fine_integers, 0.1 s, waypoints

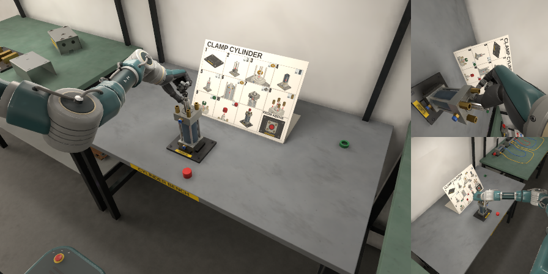R 636 -363 195, 14 -48 -86, 96 28 0, 3, tips 15 34 124, 16 60 126, 7 44 74, -10 40 66, -22 39 59. Base. Camera -12 -885 771, 61 42 -67, 53 -85 -6
63619,-36286,19505,16111,21482,-4317,323,1492,3358,12431,1562,5988,12580,660,4373,7370,-987,4019,6594,-2165,3875,5932,0,0,0

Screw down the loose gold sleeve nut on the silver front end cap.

63649,-36270,19478,20985,17753,-5595,5,1589,4222,12164,1690,4959,12248,659,4376,7075,-987,4019,6295,-2064,3976,5734,66,4,5
